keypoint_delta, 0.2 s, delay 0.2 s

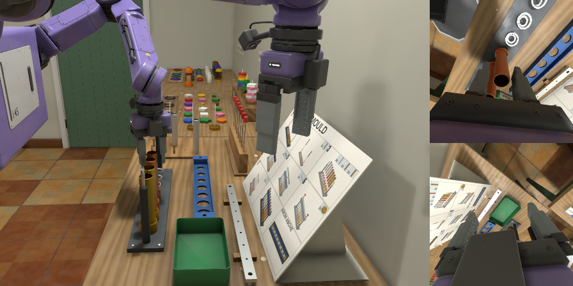R 109 169 486, 0 100 0, -64 0 -77, 94. L -155 362 828, 0 100 0, 90 0 44, 41. Base. Camera 498, 1 35 94, 100 -2 0

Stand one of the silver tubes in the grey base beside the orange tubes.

R500500500 L502464505499499500499499500
